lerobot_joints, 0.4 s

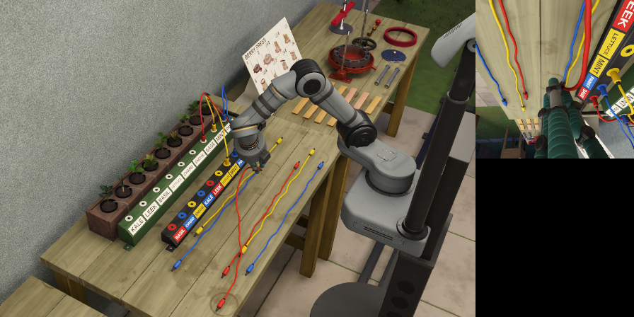R joints 19 -61 34 104 -44 73 -99, 491 66 115, 2 -45 -89, 70 64 -31, 16. Torso joints 754. Base. Camera -121 1398 1417, 35 -67 -66, -87 -49 3
{"j1.pos": 18.7, "j2.pos": -60.8, "j3.pos": 34.4, "j4.pos": 103.9, "j5.pos": -43.5, "j6.pos": 72.6, "j7.pos": -99.1, "grip.pos": 12, "t1.pos": 754.1, "forward.pos": 0.0, "left.pos": 0.0, "turn_left.pos": 0.0}

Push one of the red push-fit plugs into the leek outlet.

{"j1.pos": 25.0, "j2.pos": -63.4, "j3.pos": 28.7, "j4.pos": 102.4, "j5.pos": -37.4, "j6.pos": 58.9, "j7.pos": -80.4, "grip.pos": 5, "t1.pos": 754.1, "forward.pos": 0.0, "left.pos": 0.0, "turn_left.pos": 0.0}
